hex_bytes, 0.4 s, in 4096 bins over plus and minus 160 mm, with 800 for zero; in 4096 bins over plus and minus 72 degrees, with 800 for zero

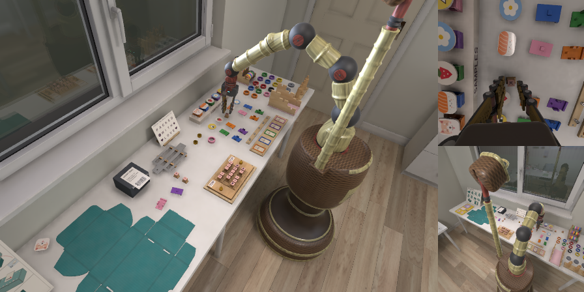R 127 1028 1305, 1 100 0, 93 -1 -38, 27. Base. Camera 1085, 5 72 69, 100 -7 0

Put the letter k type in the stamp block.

7E87F28D97FE80180ECAA800800800
